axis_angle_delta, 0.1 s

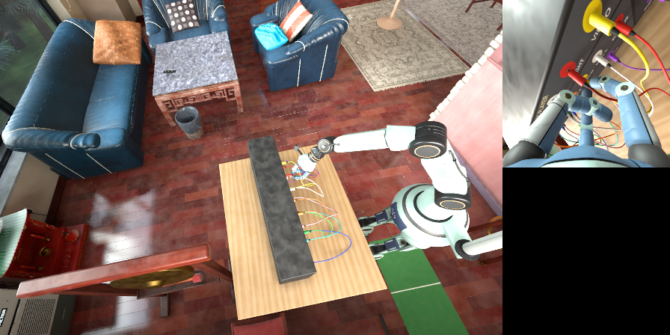R 631 -204 215, 58 8 -81, -81 -10 -59, 21, tips 0 28 103, 12 9 146, -11 8 146. Base. Camera 785 353 1254, 5 -51 -86, -99 6 -9

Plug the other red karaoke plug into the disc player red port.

position: 0.0 0.0 0.0; rotation: 0.10 0.97 -0.23 0.2; gripper: 2.3; thumb: 0.0 0.0 0.0; index: 0.2 -0.1 0.1; middle: -0.2 0.0 0.0
base: 0.0 0.0 0.0
